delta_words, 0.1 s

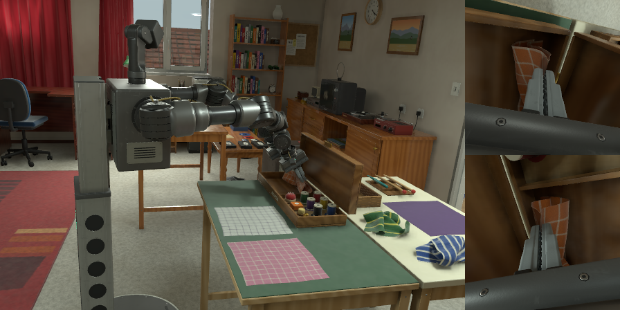R 332 548 1640, 52 85 11, -83 53 -18, 2. L 292 549 1829, 51 85 11, 83 -53 18, 2. Base. Camera 642, 1 27 96, 100 -5 0

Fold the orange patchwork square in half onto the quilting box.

R left 14 down 13 near 3 tipaway 0 open 1 L left 14 down 12 near 3 tipaway 0 open 3
